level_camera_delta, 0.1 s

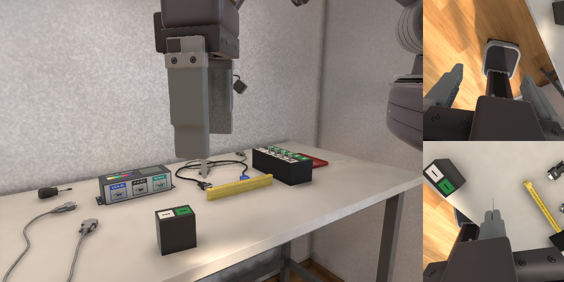R -23 153 626, 0 100 0, 2 0 100, 0. L -4 54 273, 0 100 0, 26 0 97, 94. Base. Camera 346, -1 23 97, 100 3 0

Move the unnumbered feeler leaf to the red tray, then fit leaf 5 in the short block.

R471500454500482500500 L500500500500500500500 B500500500
